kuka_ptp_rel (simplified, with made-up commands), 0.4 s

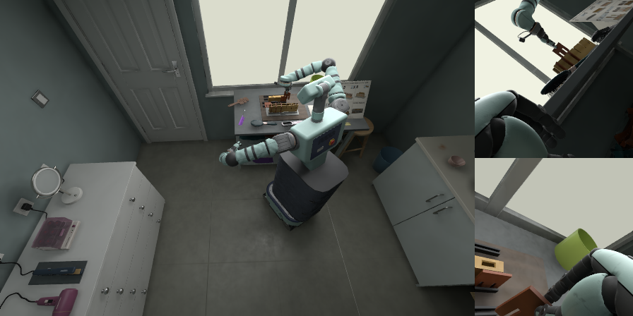R joints 125 55 -114 102 -132 112 -80, 550 -241 953, 2 -7 -100, 32 -94 8, 0, tips 13 31 104, 14 44 105, 5 38 52. L joints 43 71 -80 76 -137 -67 -134, 463 296 706, 35 -60 -71, -24 68 -69, 18, tips 13 -24 105, 18 -55 105, 3 -55 106. Torso joints 180. Base. Camera -398 812 1996, 49 -28 -82, -54 -84 -4

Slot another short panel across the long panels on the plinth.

R: PTP_REL {A1 -0.32, A2 -4.57, A3 0.11, A4 -5.64, A5 5.01, A6 8.94, A7 6.59}
R: GRIP(0.6)
L: GRIP(18.3)
